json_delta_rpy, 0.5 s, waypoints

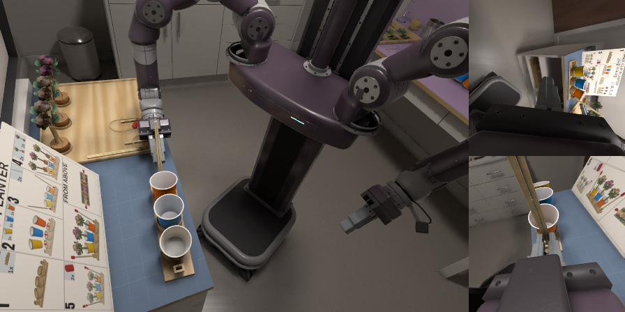R 405 -204 104, 49 76 -42, 84 -54 2, 12. L 247 326 180, 64 -31 -70, 45 -59 67, 0. Base. Camera 729 242 762, -58 -34 -75, -64 76 15

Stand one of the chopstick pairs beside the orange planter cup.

{"right": {"position": {"x": -3.2, "y": 6.5, "z": -0.4}, "rotation": {"roll": 0.0, "pitch": 0.0, "yaw": 0.5}, "grip": 0.00}, "left": {"position": {"x": -0.5, "y": 0.0, "z": 0.2}, "rotation": {"roll": 0.0, "pitch": -0.1, "yaw": 0.0}}}
